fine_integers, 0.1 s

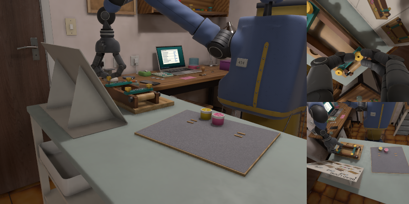R 736 -364 107, 0 0 -100, 60 -80 0, 13, tips 0 -19 159, 15 16 160, -15 18 161. Base. Camera 1281 591 319, -62 -73 -29, -76 64 0
73606,-36449,10720,29791,9853,-39,1342,0,-1893,15893,1517,1563,15990,-1517,1834,16069,0,0,0

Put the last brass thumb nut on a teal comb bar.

73670,-36462,10494,29789,9849,-18,0,0,-1480,15680,1517,1455,15917,-1517,1146,15681,0,3,2
